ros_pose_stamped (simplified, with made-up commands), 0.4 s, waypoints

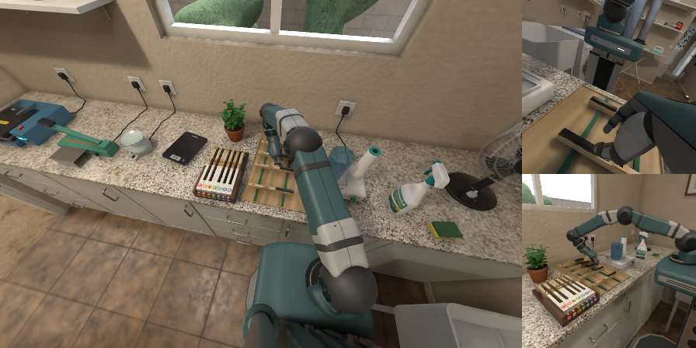R 542 180 90, -2 -38 -93, -100 5 0, 9, tips 15 30 124, 16 64 125, 6 43 74. Base. Head 10 56. Camera 10 186 757, 55 10 -83, 17 -98 0
pose: {position: {x: 0.5417, y: 0.1798, z: 0.0904}, orientation: {x: 0.678, y: -0.710, z: 0.133, w: 0.139}}
gripper: {position: 0.0090}
thumb: {thumb_x: 0.0154, thumb_y: 0.0297, thumb_z: 0.1244}
index: {index_x: 0.0158, index_y: 0.0643, index_z: 0.1251}
middle: {middle_x: 0.0058, middle_y: 0.0432, middle_z: 0.0736}
base: {forward: 0.0000, left: 0.0000, turn_left: 0.000}
head: {pan: 0.175, tilt: 0.977}

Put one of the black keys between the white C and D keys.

pose: {position: {x: 0.5409, y: 0.1804, z: 0.0448}, orientation: {x: 0.677, y: -0.710, z: 0.134, w: 0.139}}
gripper: {position: 0.0088}
thumb: {thumb_x: 0.0153, thumb_y: 0.0295, thumb_z: 0.1240}
index: {index_x: 0.0157, index_y: 0.0642, index_z: 0.1250}
middle: {middle_x: 0.0057, middle_y: 0.0433, middle_z: 0.0738}
